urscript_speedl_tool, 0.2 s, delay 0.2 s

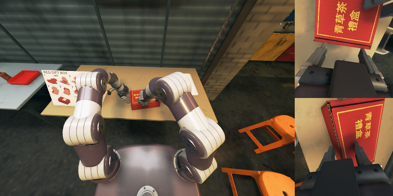R -29 637 464, -8 89 46, -16 -46 87, 55. L -158 633 508, 33 94 6, 14 1 -99, 90. Base. Head 0 51. Camera 723, 0 78 62, 100 0 0

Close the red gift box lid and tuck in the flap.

speedl(in_tool([-0.003, -0.017, 0.030, 0.00, 0.00, 0.00]), a=5) # right
rq_move(105) # right
speedl(in_tool([0.000, 0.000, 0.000, 0.00, 0.00, 0.00]), a=5) # left
rq_move(11) # left
set_base([0.000, 0.000, 0.00])
set_head([0.00, 0.00])
